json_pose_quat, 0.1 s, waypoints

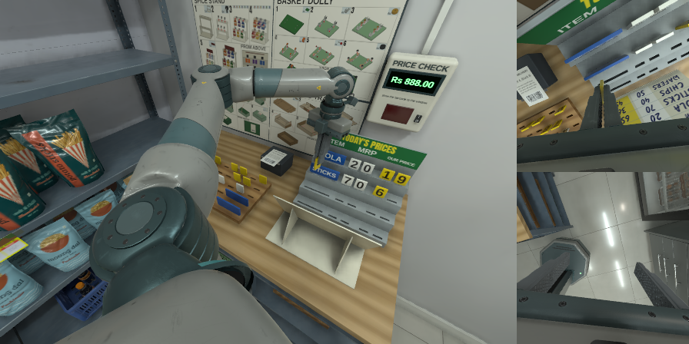R 457 -391 351, 0 0 -100, 0 -100 0, 128. L 590 437 204, -1 0 -100, 8 -100 0, 5. Base. Head 57 41. Camera 100 72 636, 41 64 -65, 84 -54 0
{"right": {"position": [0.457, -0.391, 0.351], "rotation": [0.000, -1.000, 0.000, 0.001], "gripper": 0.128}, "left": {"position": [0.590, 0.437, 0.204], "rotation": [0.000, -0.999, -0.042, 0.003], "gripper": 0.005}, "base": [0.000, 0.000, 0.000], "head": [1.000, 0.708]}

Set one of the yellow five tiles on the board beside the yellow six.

{"right": {"rotation": [0.001, -1.000, 0.000, 0.001]}, "left": {"position": [0.607, 0.410, 0.208], "rotation": [-0.001, -1.000, 0.031, 0.003], "gripper": 0.000}, "base": [0.000, 0.000, -0.001], "head": [0.996, 0.708]}
